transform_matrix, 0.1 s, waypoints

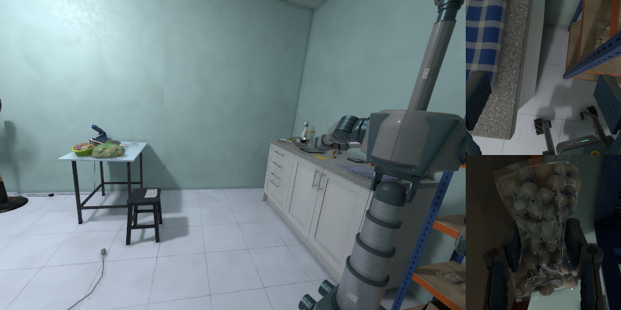R 592 -326 346, 91 -37 17, 16 -7 -98, 41. L 466 134 295, 63 -16 -76, -25 -97 0, 96. Base. Camera -956 -221 584, 56 79 -25, 82 -56 9
right matrix: -0.374 0.159 0.914 0.592 -0.927 -0.071 -0.367 -0.326 0.007 -0.985 0.174 0.346; gripper: 0.041
left matrix: 0.739 -0.251 0.626 0.466 -0.191 -0.968 -0.163 0.134 0.646 0.001 -0.763 0.295; gripper: 0.096
base: 0.000 0.000 0.000

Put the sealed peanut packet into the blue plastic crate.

right matrix: -0.339 0.153 0.928 0.653 -0.941 -0.061 -0.333 -0.343 0.005 -0.986 0.165 0.346
left matrix: 0.738 -0.252 0.626 0.466 -0.190 -0.968 -0.165 0.133 0.647 0.003 -0.762 0.295
base: 0.000 -0.001 0.000
